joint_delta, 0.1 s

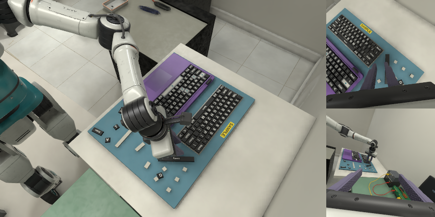R joints 6 29 28 129 -85 80 -49, 432 -206 1117, 54 82 -19, 83 -48 29, 128. L joints 73 32 -70 73 -128 94 84, 621 291 912, 23 27 -93, 75 -67 -1, 27. Torso joints 380. Base. Camera 747 79 1559, -33 39 -86, 79 62 -2

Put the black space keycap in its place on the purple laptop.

R500500500500501500499500 L493486489484496453437500 B500500500
